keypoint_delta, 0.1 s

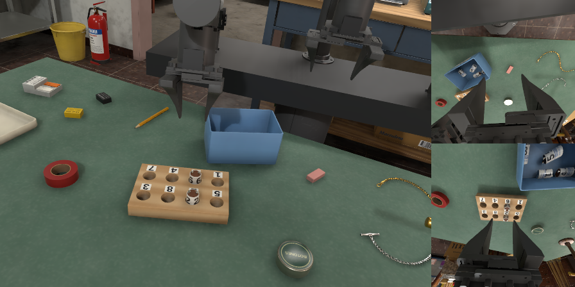R -10 294 512, -2 96 -28, 100 0 -7, 42. L 252 233 622, -2 100 -6, 96 0 -30, 75. Camera 1176, 6 57 82, 100 -10 0

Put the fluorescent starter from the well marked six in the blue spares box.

R510524480497497488506497492
